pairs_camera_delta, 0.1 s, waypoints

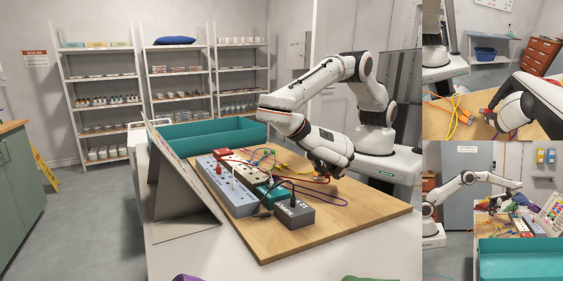R 355 94 694, 26 73 63, 93 -1 -37, 1, tips 21 51 177, 23 81 178, 9 64 89, -14 61 80, -31 59 72. Base. Camera 388, -6 -96 -29

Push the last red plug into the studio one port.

position x=-20 y=-33 z=-7 rotation rx=-9.9 ry=+5.6 rz=+2.6 grip=-1 thumb thumb_x=+1 thumb_y=+12 thumb_z=-3 index index_x=+2 index_y=-11 index_z=-3 middle middle_x=+0 middle_y=-1 middle_z=+0 ring ring_x=+0 ring_y=+0 ring_z=+0 little little_x=+1 little_y=-1 little_z=+0 | base forward=+0 left=+0 turn_left=+0.0
